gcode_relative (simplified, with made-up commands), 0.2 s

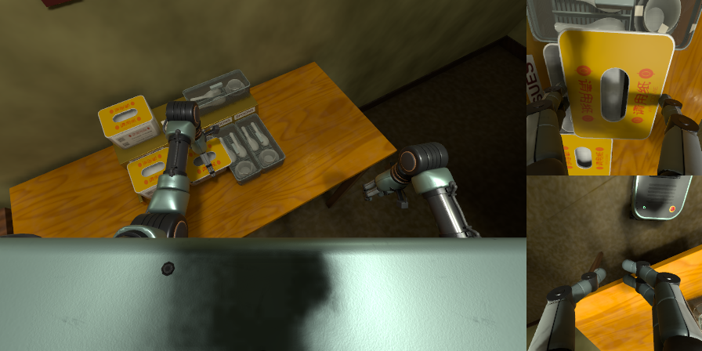R 362 -362 145, 0 1 -100, -10 99 1, 23, tips 0 -20 146, 12 19 147, -12 19 147. L 510 210 118, -1 0 -100, -87 -49 1, 126, tips 0 72 146, 12 -72 147, -12 -72 147. Base. Head 0 65. Camera 113 -2 834, 42 0 -91, 0 -100 0

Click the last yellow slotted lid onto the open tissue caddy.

T1 G91 G1 X0.1 Y0.4 Z0.1 A0.0 B0.0 C0.0 S22.6
T2 G91 G1 X15.2 Y18.2 Z-6.5 A0.0 B0.0 C0.0 S112.3
